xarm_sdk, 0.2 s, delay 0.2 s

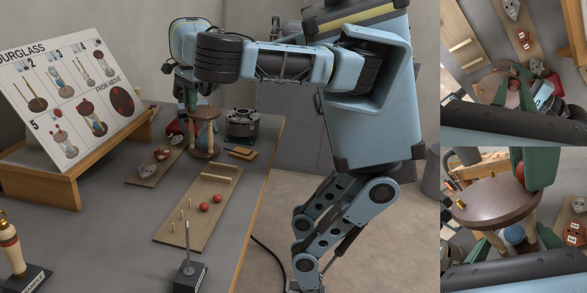R 457 105 71, -51 72 -48, 82 57 0, 88. L 485 126 173, 0 0 -100, 71 -70 1, 24. Base. Camera 198 1089 559, 17 -87 -47, -98 -20 1
right.set_servo_cartesian([456.9, 104.6, 71.3, -179.5, -61.5, 124.5])
right.set_gripper_position(680)
left.set_servo_cartesian([484.8, 125.8, 173.3, 179.7, 0.1, 45.4])
left.set_gripper_position(183)
base.move(0.0, 0.0, 0.0)

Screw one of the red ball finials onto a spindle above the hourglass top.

right.set_servo_cartesian([456.6, 104.4, 71.4, -179.5, -61.4, 124.6])
right.set_gripper_position(623)
left.set_servo_cartesian([484.6, 125.8, 173.3, 179.8, -0.4, 23.5])
left.set_gripper_position(111)
base.move(0.0, -0.2, 0.0)
